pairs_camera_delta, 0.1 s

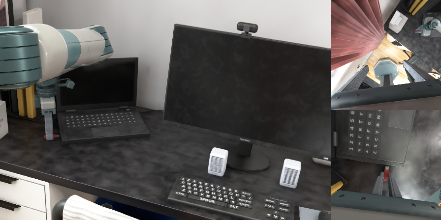R -430 92 1622, -7 89 45, 30 45 -84, 17. L -646 -184 1144, -7 89 44, 89 -14 43, 128. Camera 851, 7 -89 -44

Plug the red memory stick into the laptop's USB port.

R: position x=+6 y=+0 z=+1 grip=-17 | L: position x=+0 y=+0 z=+0 rotation rx=+0.1 ry=+0.0 rz=+0.0
